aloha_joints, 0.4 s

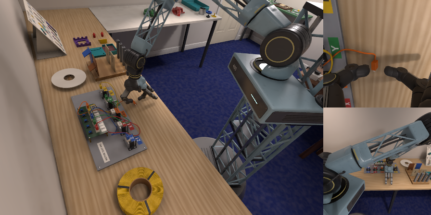R joints 50 69 43 111 100 -41 22, 612 -156 28, -3 -1 -100, -91 -42 3, 30, tips 0 -28 158, 30 124 157, 0 26 160, -30 119 162. Torso joints 665. Base. Camera 601 589 762, -14 -68 -72, -99 7 12
[0.871, 1.198, 0.743, 1.940, 1.739, -0.719, 0.385, 0.20, 0.000, -0.028, 0.158, 0.030, 0.124, 0.157, 0.000, 0.026, 0.160, -0.030, 0.119, 0.162, 0.665, 0.000, 0.000, 0.000]

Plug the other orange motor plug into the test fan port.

[0.862, 1.223, 0.730, 1.916, 1.729, -0.714, 0.373, 0.20, 0.000, -0.028, 0.157, 0.030, 0.124, 0.158, 0.000, 0.026, 0.160, -0.030, 0.124, 0.157, 0.665, 0.000, 0.000, 0.000]
